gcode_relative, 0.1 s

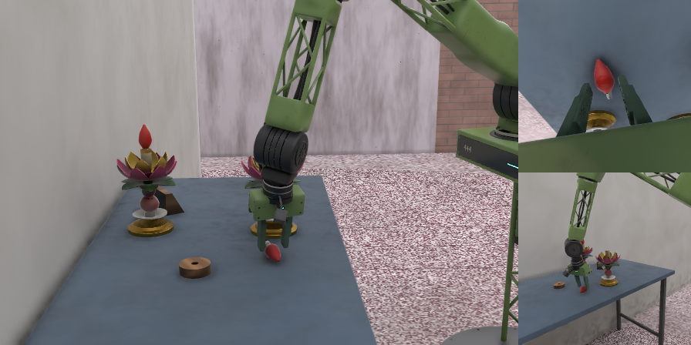R 795 160 788, 2 -23 -97, 100 7 0, 44. Base. Camera 1171 1495 1333, -24 -93 -26, -97 26 -2

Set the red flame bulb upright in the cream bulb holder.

G91 G1 X-0.6 Y-1.8 Z-5.5
